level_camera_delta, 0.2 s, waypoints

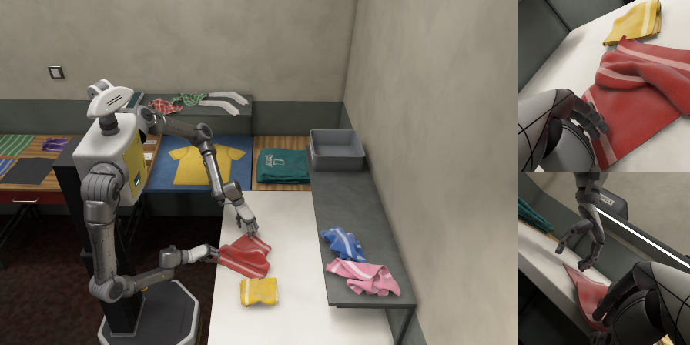R -213 1477 1264, 56 81 19, 76 -59 27, 14, tips 16 35 134, 25 65 136, 7 66 136, -11 63 131. L -70 1451 1424, -4 100 3, -73 -5 69, 61, tips 12 -13 134, 25 -90 136, 7 -90 135, -11 -90 131. Base. Camera 1485, 0 61 80, 100 0 0

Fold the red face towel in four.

R503497501500499500486t501506500i500491499m500491500r500492500 L500512500500501500501t500500500i500500500m500500500r500500500 B500500500
